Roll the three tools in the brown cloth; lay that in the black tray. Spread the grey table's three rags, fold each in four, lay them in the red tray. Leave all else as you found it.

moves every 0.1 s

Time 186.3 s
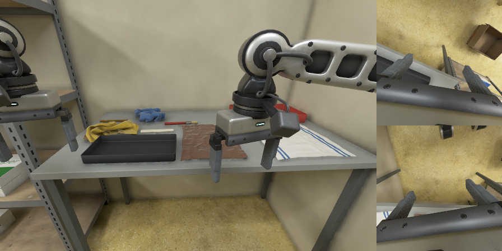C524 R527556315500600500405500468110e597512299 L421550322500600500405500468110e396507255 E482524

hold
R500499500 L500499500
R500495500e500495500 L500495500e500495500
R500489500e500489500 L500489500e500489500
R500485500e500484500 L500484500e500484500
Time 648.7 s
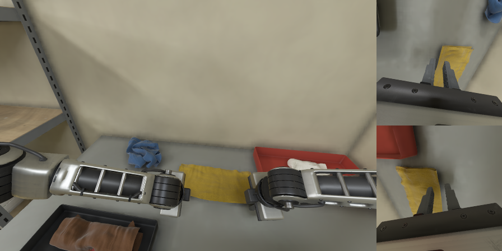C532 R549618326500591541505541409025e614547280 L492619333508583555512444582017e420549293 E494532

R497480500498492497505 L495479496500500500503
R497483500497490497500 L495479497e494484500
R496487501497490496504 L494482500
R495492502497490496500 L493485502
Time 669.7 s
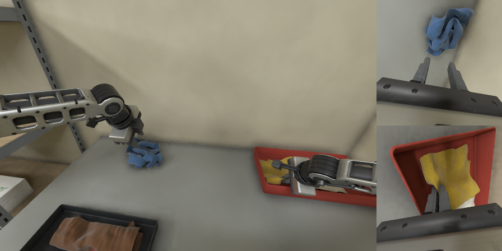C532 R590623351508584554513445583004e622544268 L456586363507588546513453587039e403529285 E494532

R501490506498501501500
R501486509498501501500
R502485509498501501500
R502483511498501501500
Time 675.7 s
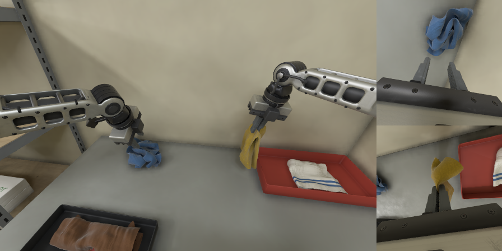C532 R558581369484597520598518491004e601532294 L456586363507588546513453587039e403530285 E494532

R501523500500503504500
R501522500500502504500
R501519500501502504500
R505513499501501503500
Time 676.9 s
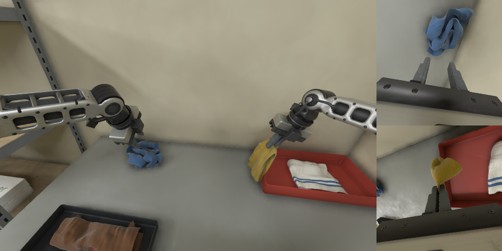C532 R576596366470593522594533489004e611540284 L456586363507588546513453587039e403530285 E494532

R524511496501500504500
R523511496500500504500
R523512496500500503500
R522513496501500503500
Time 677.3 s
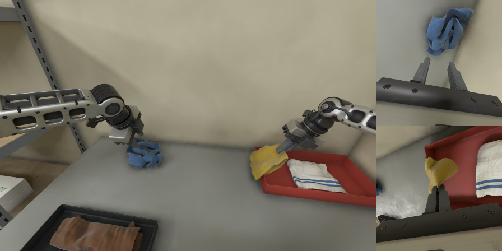C532 R586601364465591522592538489004e614543281 L456586363507588546513453587039e403530285 E494532

R522514497501500504500
R523516497501499504500
R522516496501499503500
R518514497500500503500
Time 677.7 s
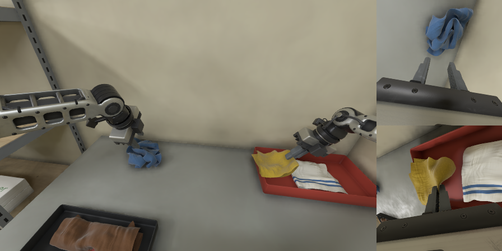C532 R595607363460589523590543490004e615546279 L456586363507588546513453587039e403530285 E494532

R514511498500500502500
R507507499500500501500
hold
hold
hold
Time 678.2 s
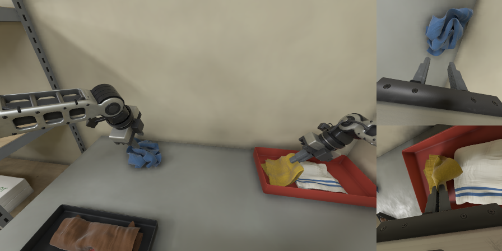C532 R599610362458588523589545490004e614547279 L456586363507588546513453587039e403530285 E494532

R504503499500500501500
R507505499499499502500
R509507499499499503500
R509508499499500503500
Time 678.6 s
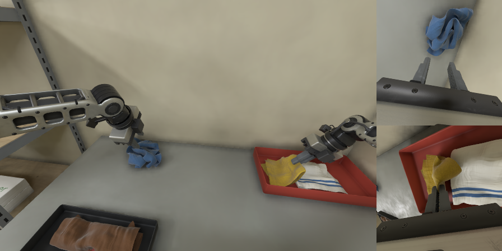C532 R601612362456587522588547491004e613549281 L456586363507588546513453587039e403530285 E494532

R510509498499500503500
R508509498499499502500
R507508499499499502500
R506507499499500502500
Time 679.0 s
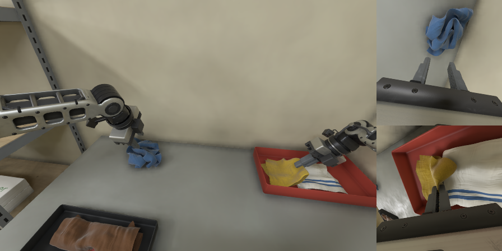C532 R605616361452585521586550491004e610551283 L456586363507588546513453587039e403529285 E494532

R505507499499500502500
R504507499
R503506500500500501500
R503505500500500502500
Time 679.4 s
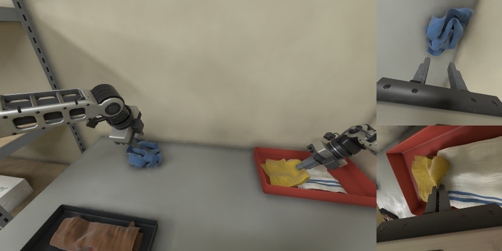C532 R607619361450585520585552490004e607553286 L456586363507588546513453587039e403529285 E494532

hold
hold
hold
hold
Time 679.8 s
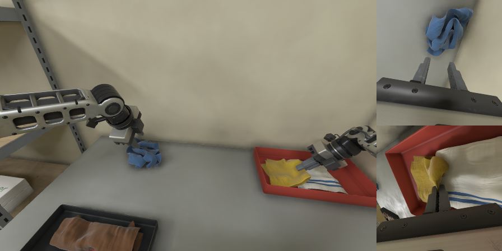C532 R607619361449584520584553490004e605554287 L456586363507588546513453587039e403530285 E494532

R502500499500502499500
R502500498501505499500
R503500497502506499500
R503499497502505500510
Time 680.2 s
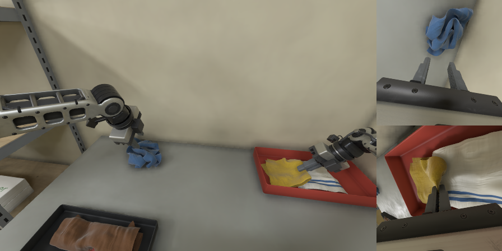C532 R608619360452584524584552486004e610553283 L456586363507588546513453587039e403530285 E494532

R502499497502503500504
hold
R501500499501500499507
R501499499500500499512
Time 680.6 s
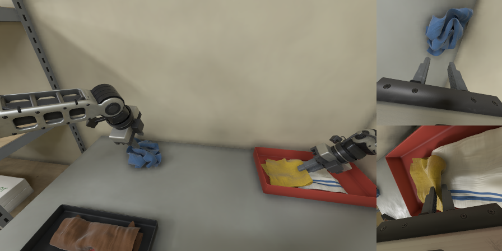C532 R609619360453584527584552485017e613553279 L456586363507588546513453587039e403530285 E494532

R501499499500500499500
R501499499501500499500
R504499499
R508498498501501498500
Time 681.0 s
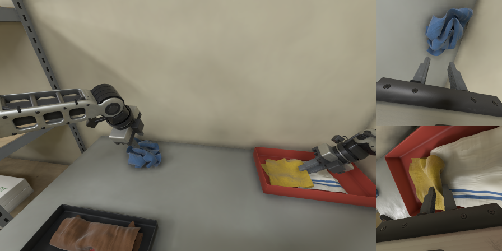C532 R610619359454585527585551485017e614552278 L456586363507588546513453587039e403530285 E494532

R510495497501501497500
R512493496501501496500
R511492497501501496500
R508490498501501496500
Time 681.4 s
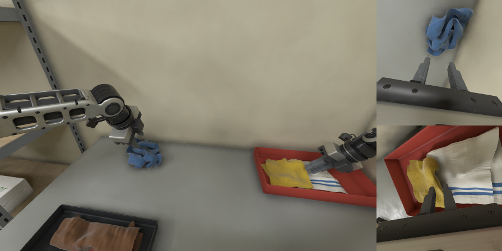C532 R614616358460587530587546485017e617550275 L456586363507588546513453587039e403530285 E494532

R503485497500500494500
R499479496499500492500
R496473496499500491500
R494469495498500490503
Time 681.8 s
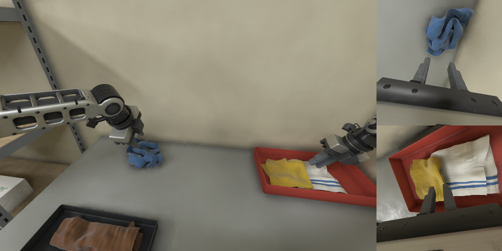C532 R614606356470591529592535484018e620545270 L456586363507588546513453587039e403530285 E494532

R493467494498499490500
R492468494499499490500
R488471494499498492500
R483474494499497494505
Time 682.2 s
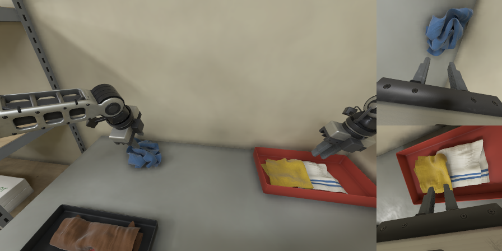C532 R609593354482595527596522486025e623539267 L456586363507588546513453587039e403530285 E494532

R477476495499497495500
R472476495499496495503e499491503 Le500501500
R469477495498495496500
R470480495498496496500
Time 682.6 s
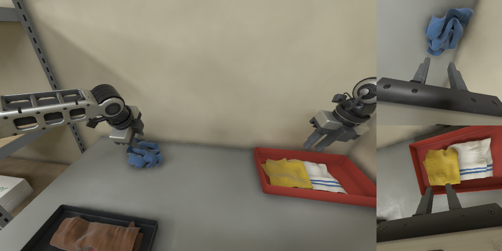C532 R598583351487596524598515491028e622536268 L456586363507588546513453587039e403530285 E494532

R474484496498496497500
R479487497499497498500
R489492498
R496497499500499499503
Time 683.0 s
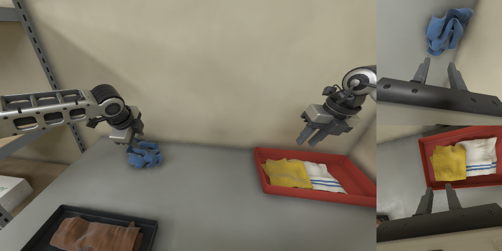C532 R591578350490597523599512494028e621535270 L456586363507588546513453587039e403530285 E494532

hold
hold
hold
hold
R490502502500500502500
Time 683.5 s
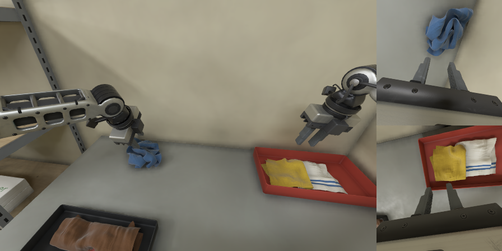C532 R590578350490597523599512495031e621535270 L456586363507588546513453587039e403530285 E494532

R479504504501500503497
R471505506502500503500
R468505507502500504496
R464505508502501504500
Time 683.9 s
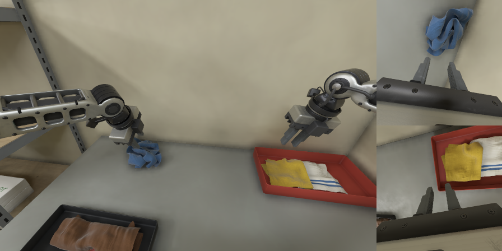C532 R578581353485596525598517495026e619536274 L456586363507588546513453587039e403530285 E494532

R461506508502501505500
R458507508503500505500e490501516
R457507509503500505497e489499516
R455507509503500505500
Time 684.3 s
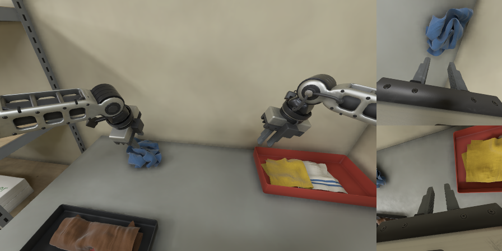C532 R560583356478593529597524495023e614536281 L456586363507588546513453587039e403530285 E494532

R455508509503500505500
R455508509503501506500
R455508509503501506497
R456508509503501506500
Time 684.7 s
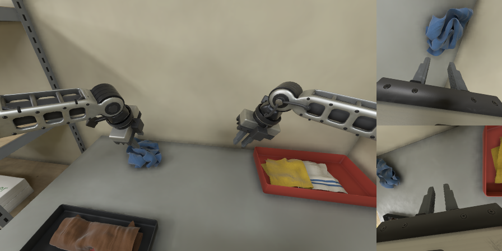C532 R541587360471590533595532495020e607539289 L456586363507588546513453587039e403530285 E494532

R458509508502500505500
R461509507502500505500
R463510507502501505500
R465512506502501505500
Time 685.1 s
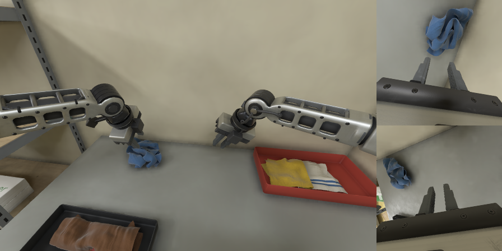C532 R524591363465587535592539495020e599542295 L456586363507588546513453587039e403530285 E494532

R466513506502501505500
R466515506502502505500
R466516506502503505500
R466519506502503506500e480510509
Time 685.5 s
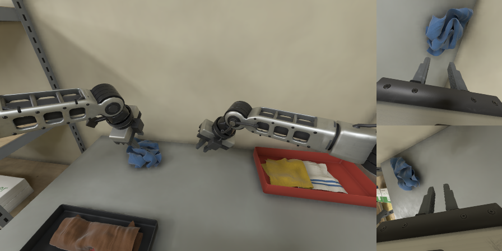C532 R509597365460583539589546494020e590547300 L456586363507588546513453587039e403530285 E494532

R466520506502503506500
R466521506501503506500
R467520505501503506500
R468521505501503506500
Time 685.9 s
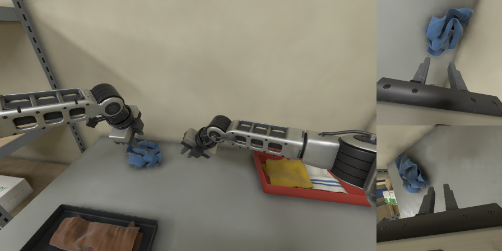C532 R495606368454579542584554491020e580553303 L456586363507588546513453587039e403530285 E494532

R470521505501503506500
R472520505500503505500
R473518505500503505500
R475517504501502505500
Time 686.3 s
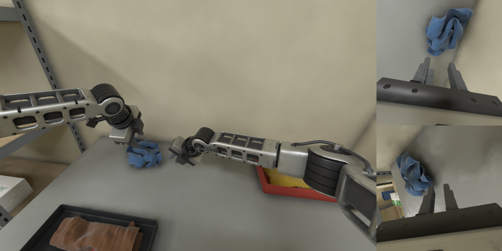C532 R483615370450575544579560487020e569559304 L456586363507588546513453587039e403530285 E494532

R479516503501502504500
R482513503500502504500
R485510503500502503500
R491506501
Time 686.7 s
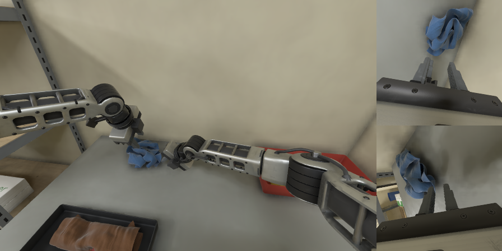C532 R476620371448572545575564485020e562564304 L456586363507588546513453587039e403530285 E494532

R497502500
hold
hold
R497501501
R493501502
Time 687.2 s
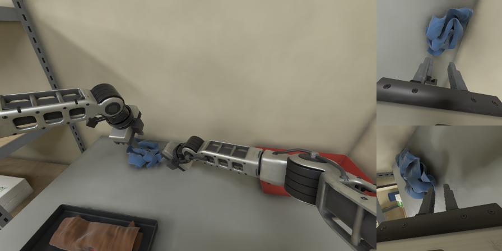C532 R475620371448572545576564485020e560564304 L456586363507588546513453587039e403530285 E494532

R489502502
R488502502
R489503503
R490503503
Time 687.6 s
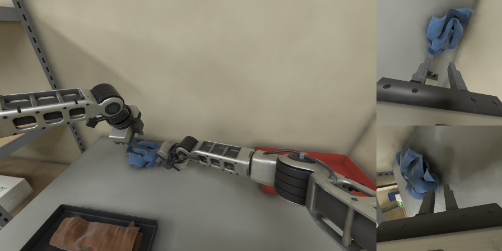C532 R470621372448572545575564485020e554565304 L456586363507588546513453587039e403530285 E494532

R492503503
R493503503
R493504503
R494504503
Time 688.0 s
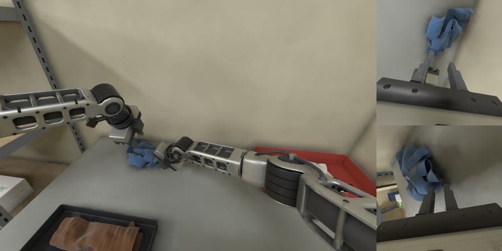C532 R467623373448572545576564485020e549565303 L456586363507588546513453587039e403530285 E494532

R495503503
R497502503
hold
hold
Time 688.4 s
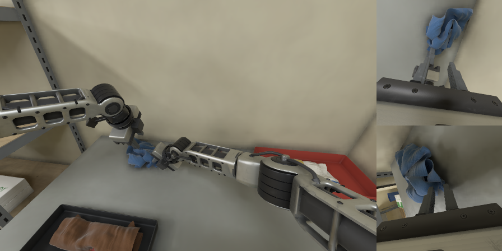C532 R465624374448572545576564485020e547566303 L456586363507588546513453587039e403530285 E494532

R500500500
hold
R500500500500500500494
R500500501
R499500501500499500497
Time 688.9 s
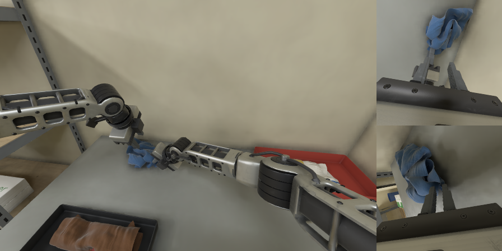C532 R466624374448572545576564485014e546566303 L456586363507588546513453587039e403530285 E494532

R498500501
R499500501500500500497
R499500501
R499500501
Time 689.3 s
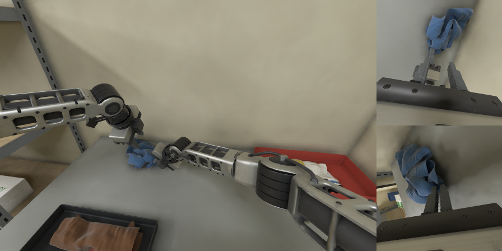C532 R465624375447572545576564486006e545566303 L456586363507588546513453587039e403530285 E494532

R499499501
R499499501500500500497
R499500501
R499500501
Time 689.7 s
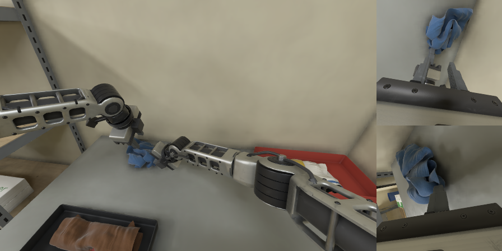C532 R465624375447572545576564486000e544565303 L456586363507588546513453587039e403530285 E494532

R499500501
R499500501
R499500501
R499499501
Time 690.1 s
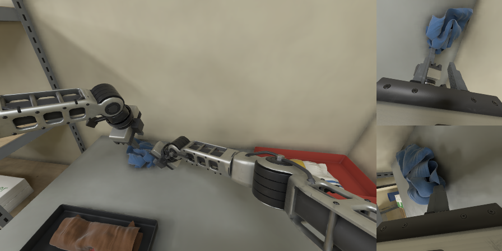C532 R464624376448572545576564486000e543565303 L456586363507588546513453587039e403530285 E494532

hold
hold
hold
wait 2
R503498499500500500508
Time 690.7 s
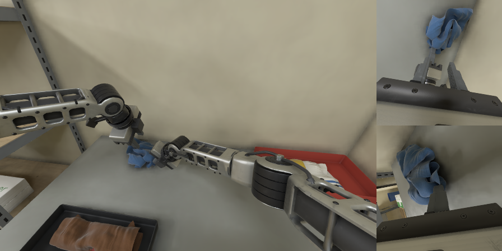C532 R464623376447572545576564486000e543565303 L456586363507588546513453587039e403530285 E494532

R507495497500500500513
R511493496
R513493495500500500508
R513493495
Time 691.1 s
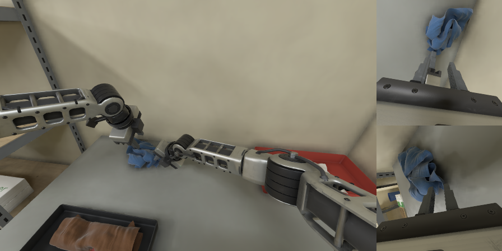C532 R469620374448572545576564486021e550564304 L456586363507588546513453587039e403530285 E494532

R512492495500500500505e519494503
R511493495
R509494496
R505497497
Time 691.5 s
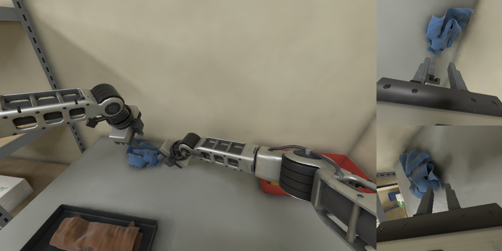C532 R473618372448572545576564486026e558563305 L456586363507588546513453587039e403530285 E494532

hold
R500500500
hold
R501500500 L500500500500499500500
R506498498 L501502500499497499500
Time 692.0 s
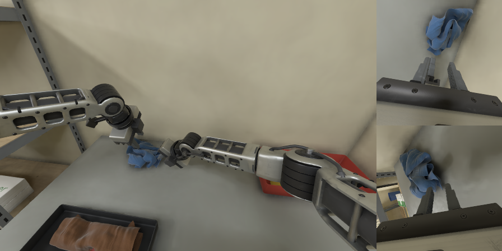C532 R473618372447572545576564486026e558562305 L456586363507588546512453587039e403530285 E494532

R511497496 L502504500498494497500
R516495494 L502505500497491495500
R518494493500500500503 L502506500497490494500
R521492492 L503507499497489494500
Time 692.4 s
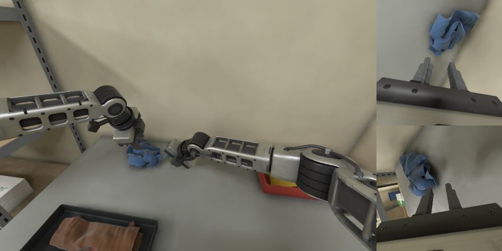C532 R480615369448572545576564486029e566562304 L457588363508590544497456590039e404531286 E494532

R522492492 L503507499497487494497
R523492492 L503508499496486493500
R522493492 L503509500496486493500e505501503
R520493492 L503509500496486493500e505501503
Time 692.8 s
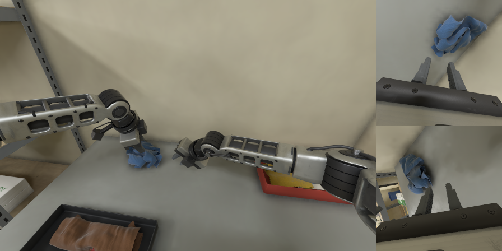C532 R490612366448572545576564486029e577560302 L458592363508591540475463589036e406533287 E494532

R519493493e520493495 L504508500496486493500
R517494494e517493495 L504510499496486493500
R514495495e514495495 L504510500496486494497
R510497496e511497496 L504513500496486494500
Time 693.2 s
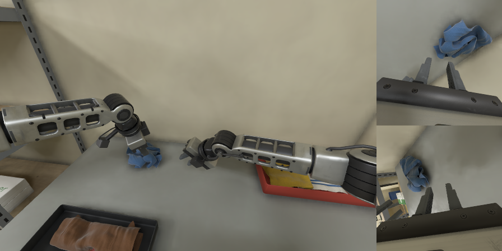C532 R497610363447572545575564486029e585558300 L460596362509593537453471584033e408535288 E494532

R508497497 L505514501495486494500
R508498498 L505516503495485494500
R507498497 L506518505495483494500
R507498498 L507520506495483494500
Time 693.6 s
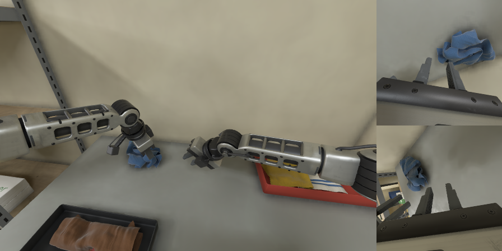C532 R500608362448572545576564486029e588557299 L462603364509594532433482572033e412539290 E494532

R507498498 L508521507495483494497
R506498498 L508521508496483494500
R505498498 L508521508496483494500
R505498499 L507519508496485495500
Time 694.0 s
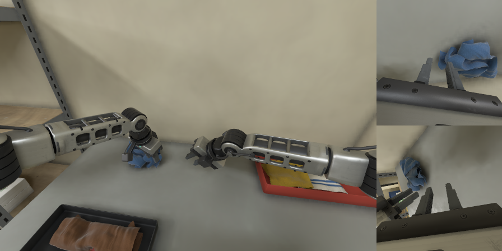C532 R502607361448572545576564486029e591557297 L466612367510595528416494554030e419545293 E494532

R504499499 L506517507496487496500
R503499499 L505514506496489497500
R503499499 L504511504497491498500
R502499499 L502507502499494499500
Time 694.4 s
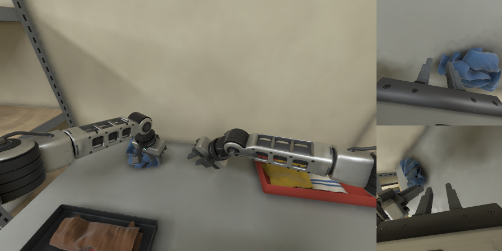C532 R504607361448572545576564486029e592556297 L468618369510596524409500541030e427549294 E494532

L500502501500498499500
hold
hold
L501504501
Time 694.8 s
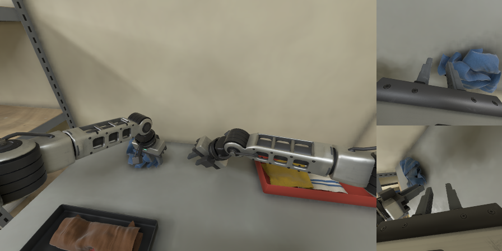C532 R504607361448572545576564486029e592556297 L467618370511596525408500540030e427549294 E494532

L502507502
L503510503
L503511504
L503511504
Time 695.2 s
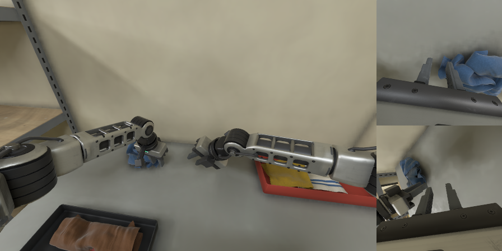C532 R504607361448572545576564486029e592556297 L469622371511596524408500540030e431552295 E494532

L503510504
L501508504
L500507504
L498506504
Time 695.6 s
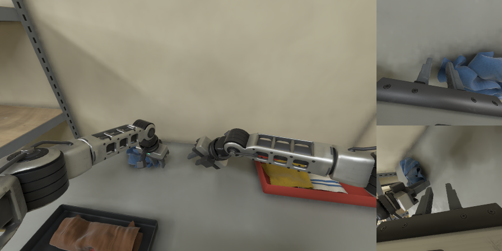C532 R504607361448572545576564486029e592556297 L469626373511596525408500540030e435554295 E494532

L499506503
L498504503
L499503502
L499502502
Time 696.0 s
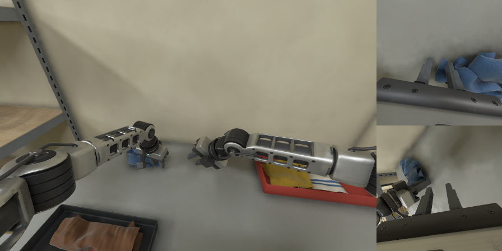C532 R504607361448572545576564486029e592556297 L468627374511596525408500540030e438555295 E494532

hold
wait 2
L499501500
L498501501500500500495
L497501501
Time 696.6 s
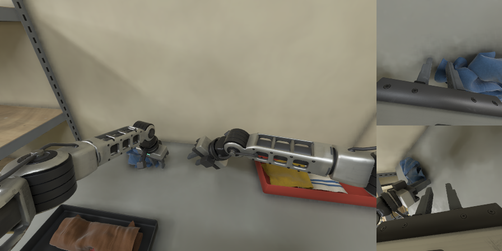C532 R504607361447572545576564486029e592556297 L468627374511596525408500540026e439555295 E494532

L498501501500500500495
L498501501
L498501501500500500497
hold
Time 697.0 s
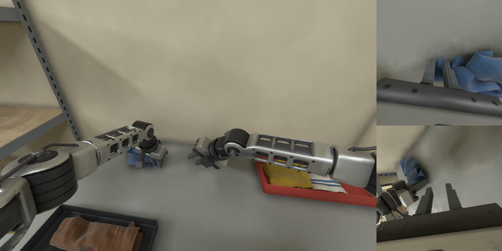C532 R504607361447572545576564486029e592556297 L467627375511596525408500540018e439556295 E494532

L498501500500500500496
L497501501
L497501501500499500496
L498501501
